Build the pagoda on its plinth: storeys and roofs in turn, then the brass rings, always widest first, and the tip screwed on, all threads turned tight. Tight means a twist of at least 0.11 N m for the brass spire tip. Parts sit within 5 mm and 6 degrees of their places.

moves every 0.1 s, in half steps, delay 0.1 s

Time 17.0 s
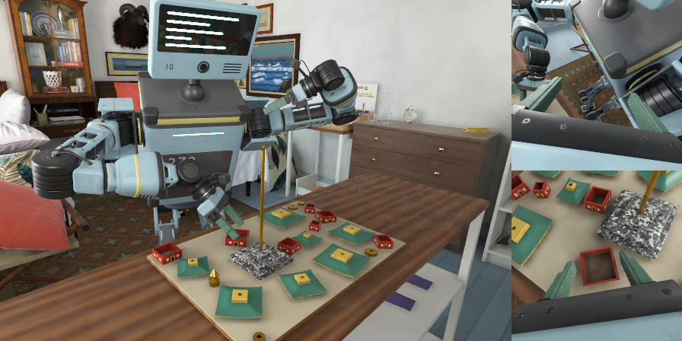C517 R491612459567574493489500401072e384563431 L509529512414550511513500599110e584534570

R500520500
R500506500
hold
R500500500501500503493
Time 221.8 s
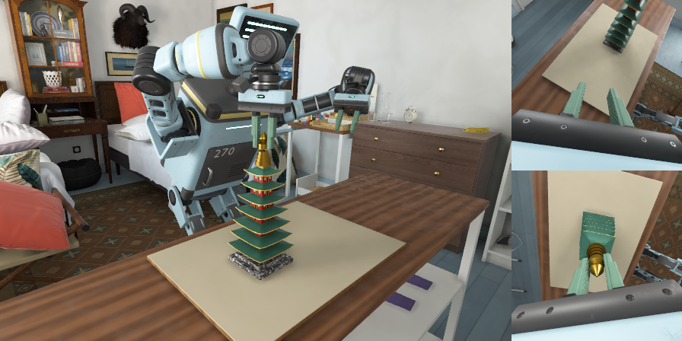C517 R507542434500600500418500557024e437501463 L572544507470574440411500545037e599523614

R501500502498612501500
R501500502498612501500e504480517
R501500502497604500500
R500500500500564500500
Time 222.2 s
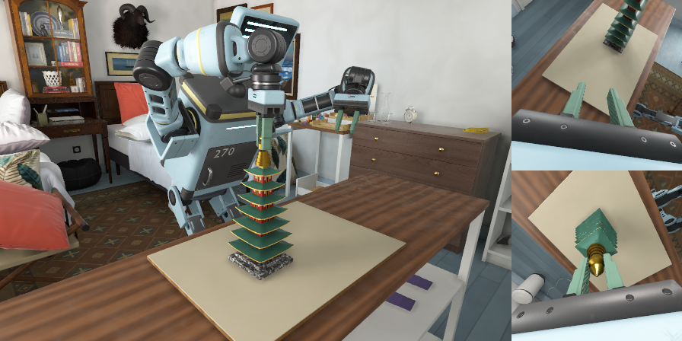C517 R507542434500600500486500599024e437497466 L572544507470574440411500545037e599523614

R500498500500524500500
hold
hold
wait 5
R501496502500500500510
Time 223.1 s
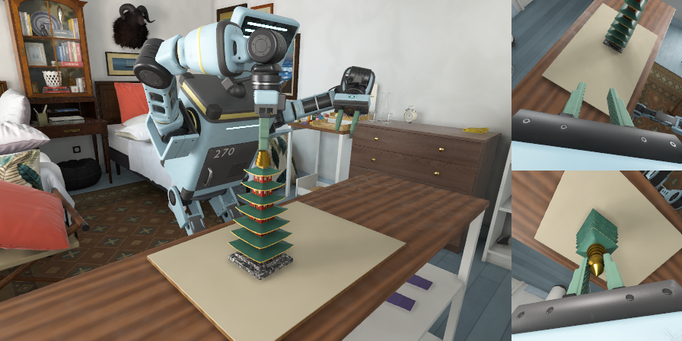C517 R507542434500600500496500600024e438497466 L572544507470574440411500545037e599523614

R501496502500500500509
R500498500
hold
R500502500500476500500e495514488
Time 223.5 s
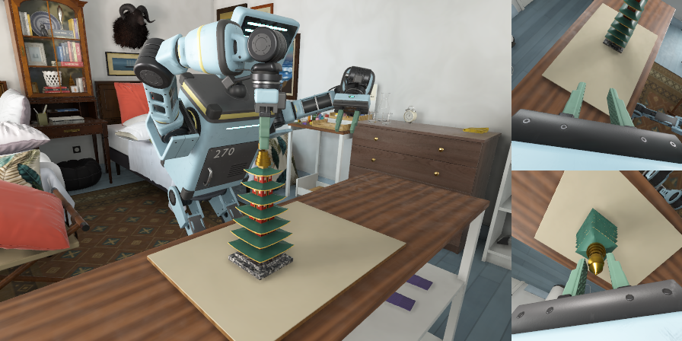C517 R507541434500600500496500600033e438497466 L572544507470574440411500545037e599523614

R500502500500434500500e493536472
R499500498500406500500
R499500498502398499500
R500500500503396500500
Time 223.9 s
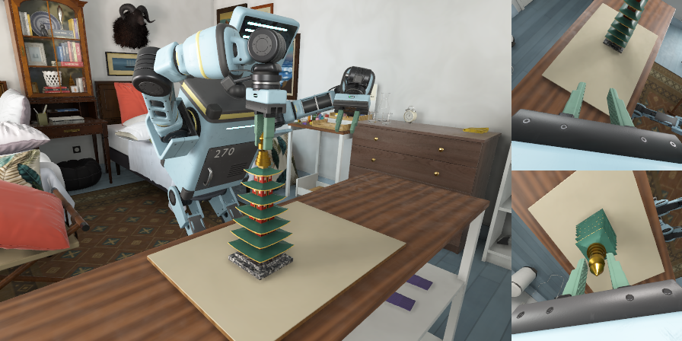C517 R507541434501600500440500580033e436503461 L572544507470574440411500545037e599523614

R500502500501394502500
R500500500500394500500
R500500500500396500500
R500500500500396500500
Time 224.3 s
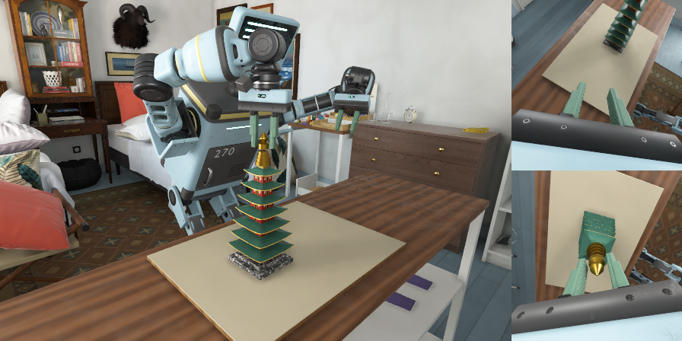C517 R507541434500600500401500513033e437506459 L572544507470574440411500545037e599523614

R500500500501396502500
R500500500503396500500e500506497
R500500500503396500500
R500500500500394500500e499502498
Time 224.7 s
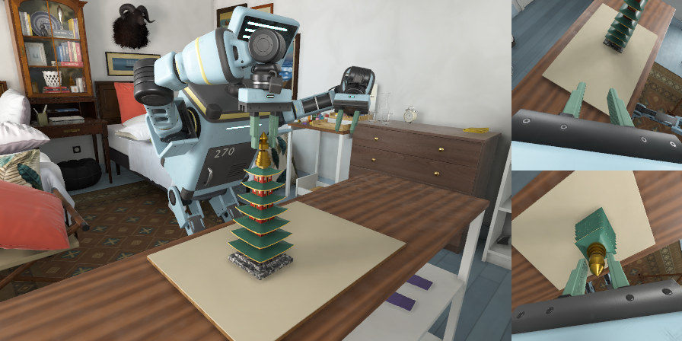C517 R507541434500600500420500440033e437508458 L572544507470574440411500545037e599523614

R500500500500394500500
R500500500502396499500
R500500500503396500500
R500500500500396500500
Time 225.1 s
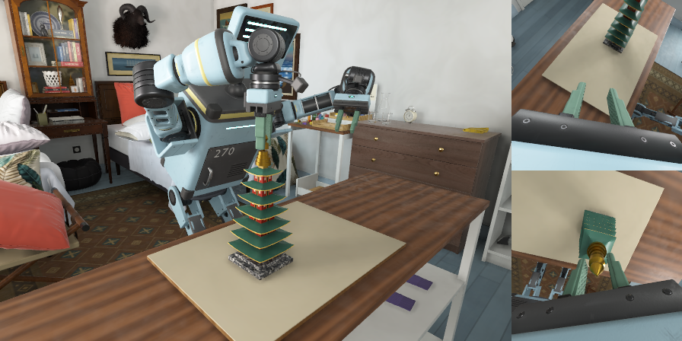C517 R507542434500600500487500401033e437510457 L572544507470574440411500545037e599523614

R500500500500396500500e500506497
R500500500501394502500
R500500500503394500500
R500502500503396500500
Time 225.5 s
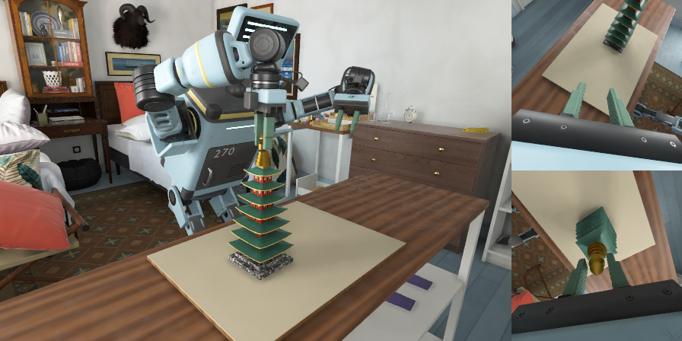C517 R507541434500600500561500421033e438512456 L572544507470574440411500545037e599523614

R499500498500396500500
R500500500500396500500e502502499
R500500500501396502500
R500500500503394500500
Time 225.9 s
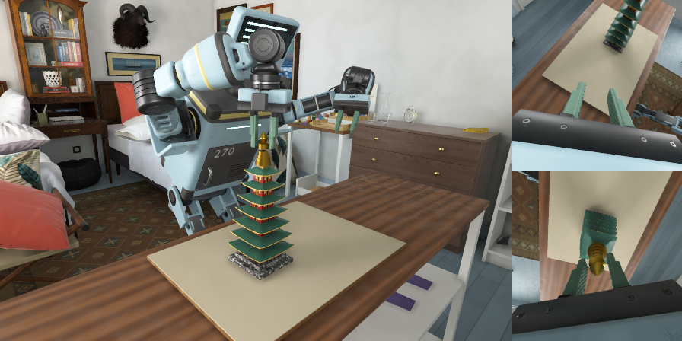C517 R507542434500600500599500486033e438514456 L572544507470574440411500545037e599523614

R500500500502394499500
R500500500500396500500e498496501
R500500500500396500500
R501498502501418502500e498494504
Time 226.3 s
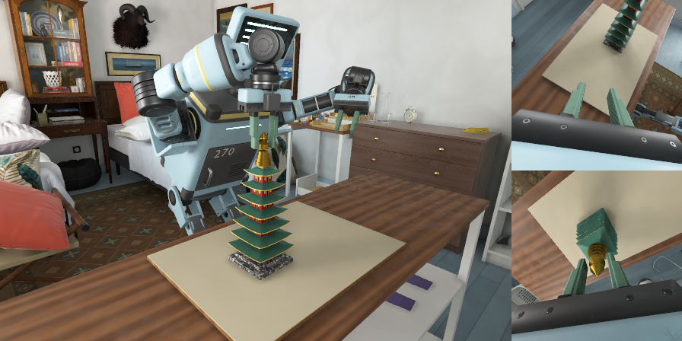C517 R507541434500600500580500561033e438515455 L572544507470574440411500545037e599523614

R500502500501460502500
hold
hold
R500500500500500500467
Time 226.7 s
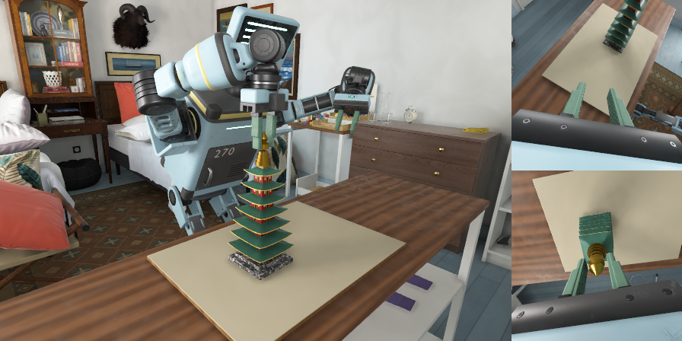C517 R507542434500600500568500574033e438514456 L572544507470574440411500545037e599523614

hold
hold
hold
R500500500500510500500
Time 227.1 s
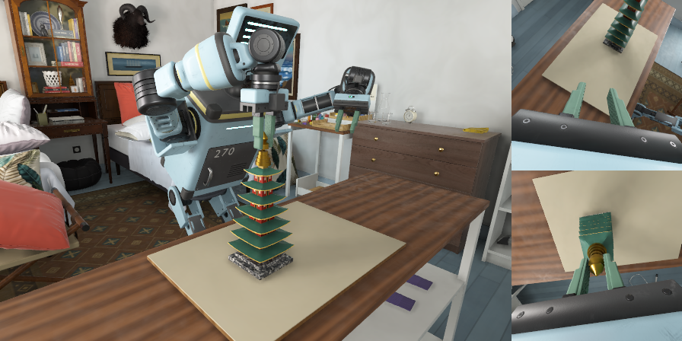C517 R507542434500600500567500574024e438514456 L572544507470574440411500545037e599523614

R500500500500524500500
R500502500500550500500
R500502500499582498500
R500502500497604500500
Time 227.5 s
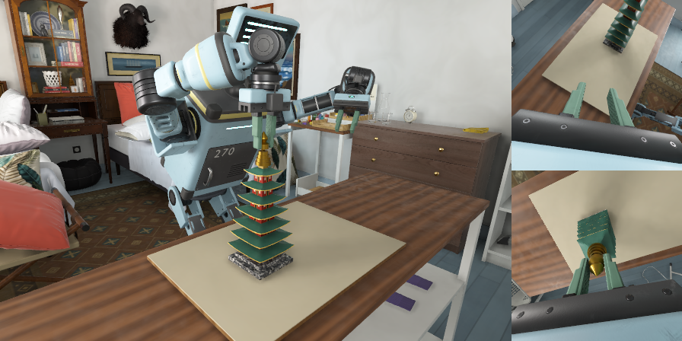C517 R507542434500600500590500544024e438514456 L572544507470574440411500545037e599523614

R500502500498610501500e495488507
R500502500500612500500
R500502500500612500500
R500502500497612500500
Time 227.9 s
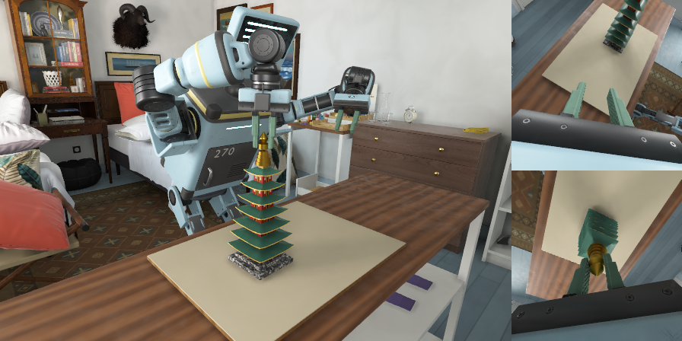C517 R507542434500600500589500454024e437512457 L572544507470574440411500545037e599523614

R500502500497612500500e497486505
R500500500499610498500
R500500500499610498500
R500500500497612500500
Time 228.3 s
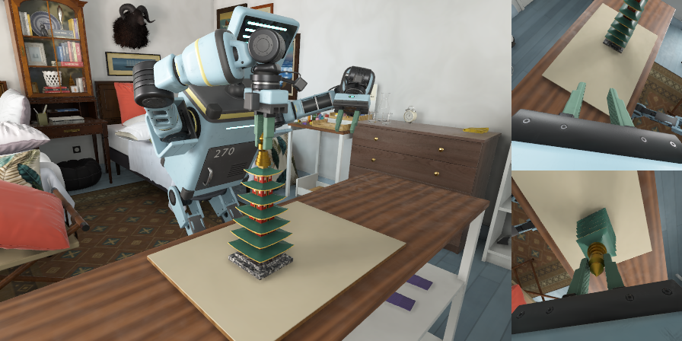C517 R507542434500600500535500407024e437509458 L572544507470574440411500545037e599523614

R500500500498612501500e502484509
R500500500497612500500
R500500500497612500500
R500500500497610500500e499484508
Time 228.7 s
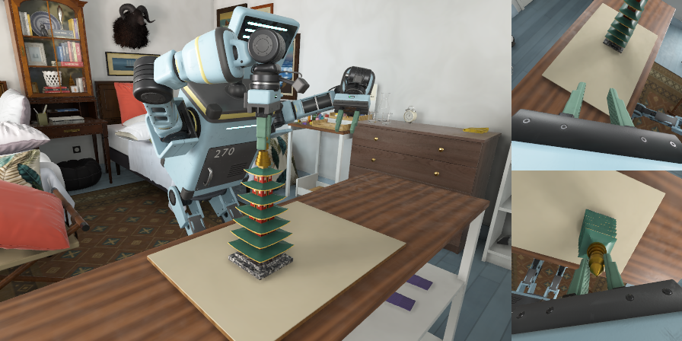C517 R507542434500600500454500411024e437507459 L572544507470574440411500545037e599523614

R500500500498610501500
R500500500498612501500
R500500500498612501500e502482512
R500500500498612501500
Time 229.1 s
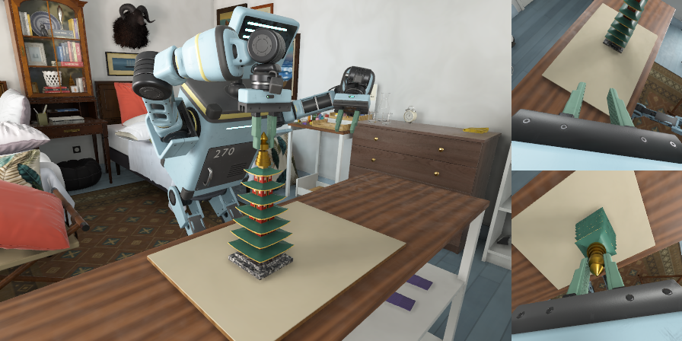C517 R507542434500600501403500474024e436503461 L572544507470574440411500545037e599523614

R500500500498612501500
R500500500498610501500
R500500500498610501500e504480515
R500500500498610501500
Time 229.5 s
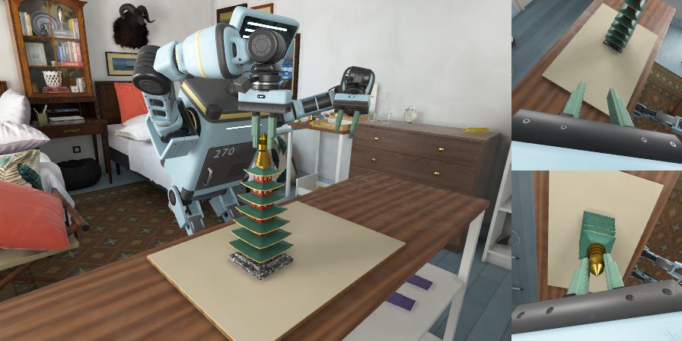C517 R507542434500600500416500554024e437500464 L572544507470574440411500545037e599523614

R500500500498608501500e501494504
R500500500498608501500
R500500500497610500500
R500500500497590500500
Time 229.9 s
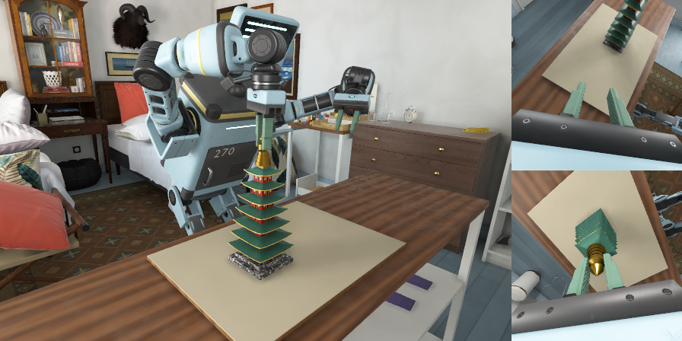C517 R507542434500600500482500598024e437498465 L572544507470574440411500545037e599523614

R500500500500546500500
R500498500500514500500
hold
hold
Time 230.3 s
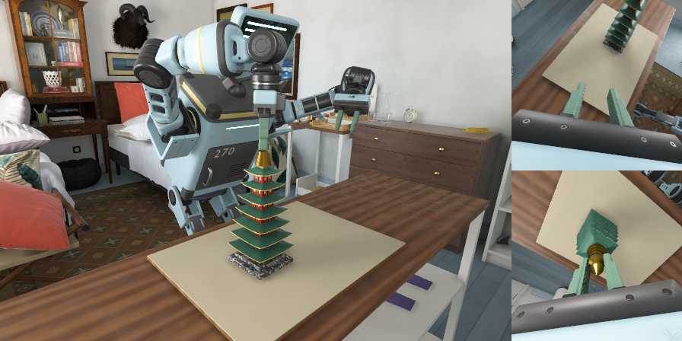C517 R507542434500600500503500600024e437497466 L572544507470574440411500545037e599523614

R500498500500498500510
R500498500500500500509
hold
hold
